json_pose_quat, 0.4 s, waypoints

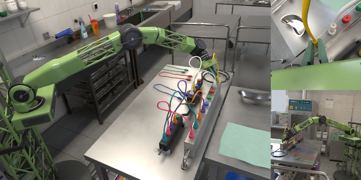R 1210 -167 125, 22 -74 -63, -96 -28 0, 13. Base. Camera 509 -1183 829, 14 84 -53, 96 -24 -12
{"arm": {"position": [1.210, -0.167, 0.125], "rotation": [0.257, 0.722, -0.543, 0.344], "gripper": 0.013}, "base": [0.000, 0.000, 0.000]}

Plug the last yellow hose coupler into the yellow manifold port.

{"arm": {"position": [1.209, -0.168, 0.126], "rotation": [0.256, 0.723, -0.545, 0.338], "gripper": 0.028}}
